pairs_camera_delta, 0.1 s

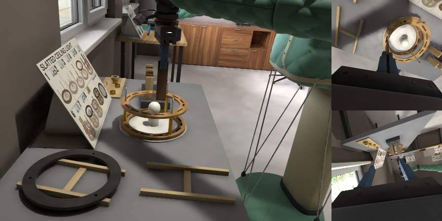R -64 -452 1704, -12 75 -65, 99 10 -6, 66. L -8 -141 889, -7 91 40, -18 -41 89, 4. Camera 1259, 8 -91 -41

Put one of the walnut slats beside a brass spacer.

R: position x=-1 y=+1 z=+0 rotation rx=+0.0 ry=+0.0 rz=-0.1 | L: position x=-3 y=+30 z=+11 rotation rx=+0.2 ry=-0.3 rz=+0.0 grip=-4
